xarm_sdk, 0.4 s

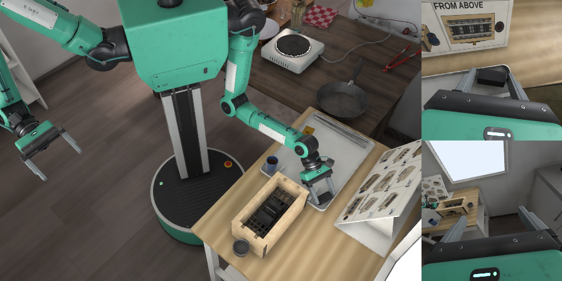R 392 -437 427, 78 49 -40, 53 -85 -1, 110. L 554 389 32, 68 14 -72, 20 -98 0, 66. Base. Camera 1096 -146 1242, -61 13 -78, 29 96 -6
right.set_servo_cartesian([391.9, -436.5, 427.1, -177.9, -66.5, 30.0])
right.set_gripper_position(850)
left.set_servo_cartesian([554.5, 389.4, 31.9, -179.6, -44.0, 11.4])
left.set_gripper_position(510)
base.move(0.0, 0.0, 0.0)

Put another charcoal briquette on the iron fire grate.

right.set_servo_cartesian([392.0, -436.9, 426.9, -178.1, -66.6, 30.1])
left.set_servo_cartesian([554.8, 389.6, 32.4, -179.6, -44.0, 11.4])
left.set_gripper_position(201)
